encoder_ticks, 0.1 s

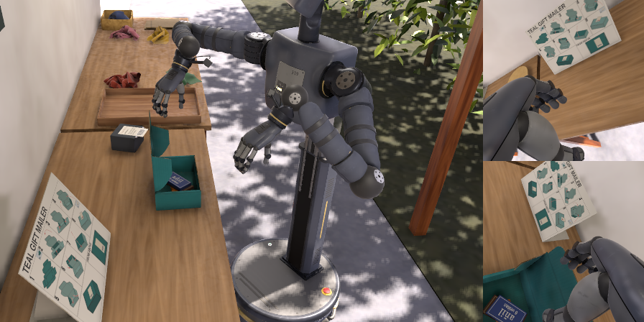R joints 89 69 -79 132 68 -74 52, 457 -218 363, 0 0 -100, 97 25 0, 69, tips 15 4 124, 21 88 125, 4 89 125, -12 89 122, -27 91 108. L joints 43 46 -22 133 56 -105 37, 452 210 365, 0 0 -100, -97 26 0, 68, tips 15 -5 125, 21 -88 126, 4 -88 126, -13 -89 122, -27 -90 108. Torso joints 809. Base. Camera 1203 1028 1062, -55 -64 -53, -78 63 5
3066,2829,1144,3555,2822,1206,2642,69,15,4,124,21,88,125,4,89,125,-12,89,122,-27,91,108,2541,2572,1795,3566,2683,859,2472,68,15,-5,125,21,-88,126,4,-88,126,-13,-89,122,-27,-90,108,809,0,0,2048

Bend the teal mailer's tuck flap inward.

3067,2829,1144,3558,2822,1204,2644,69,15,4,124,21,88,125,4,89,125,-12,89,121,-27,91,108,2539,2574,1798,3569,2684,859,2473,68,15,-5,125,21,-88,126,4,-89,126,-13,-89,122,-27,-90,108,809,0,0,1979
